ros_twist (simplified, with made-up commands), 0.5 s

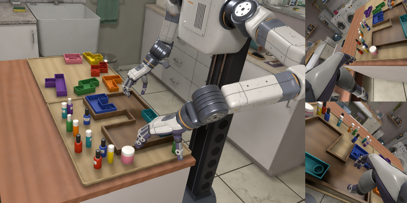R 320 -83 89, 1 -1 -100, 100 -1 1, 58, tips 15 10 125, 23 84 126, 7 84 125, -10 41 65, -21 39 60. L 479 420 198, 0 0 -100, -57 82 0, 96, tips 15 12 123, 21 -106 124, 4 -106 125, -13 -107 122, -28 -104 102. Base. Camera 854 953 715, -45 -74 -49, -88 46 12

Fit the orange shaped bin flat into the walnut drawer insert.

right_twist: {linear: {x: 0.031, y: -0.231, z: 0.000}, angular: {x: 0.01, y: 0.02, z: -0.05}}
right_gripper: {position: 0.058}
right_thumb: {thumb_x: 0.000, thumb_y: 0.000, thumb_z: 0.000}
right_index: {index_x: 0.000, index_y: 0.000, index_z: 0.000}
right_middle: {middle_x: 0.000, middle_y: 0.000, middle_z: 0.000}
right_ring: {ring_x: 0.000, ring_y: 0.000, ring_z: 0.002}
right_little: {little_x: 0.000, little_y: 0.000, little_z: 0.000}
left_twist: {linear: {x: 0.000, y: 0.000, z: 0.000}, angular: {x: 0.00, y: 0.00, z: 0.00}}
left_gripper: {position: 0.096}
left_thumb: {thumb_x: 0.000, thumb_y: 0.000, thumb_z: 0.000}
left_index: {index_x: 0.000, index_y: 0.000, index_z: 0.000}
left_middle: {middle_x: 0.000, middle_y: 0.000, middle_z: 0.000}
left_ring: {ring_x: 0.000, ring_y: 0.000, ring_z: 0.000}
left_little: {little_x: 0.000, little_y: 0.000, little_z: 0.000}
cmd_vel: {linear: {x: 0.000, y: 0.000}, angular: {z: 0.000}}
